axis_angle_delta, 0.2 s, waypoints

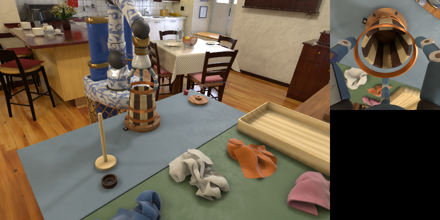R 398 -66 210, 1 0 -100, 5 100 0, 122, tips 0 -68 146, 60 36 147, -60 36 145. Base. Camera 1162 -596 598, -65 58 -49, 65 76 4

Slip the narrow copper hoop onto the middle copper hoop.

position: -0.3 0.3 -0.1; rotation: 0.73 0.65 0.21 0.3; gripper: 10.8; thumb: 0.0 1.3 0.1; index: -1.2 -0.8 0.2; middle: 1.4 -1.0 0.2
base: 0.0 0.0 0.0
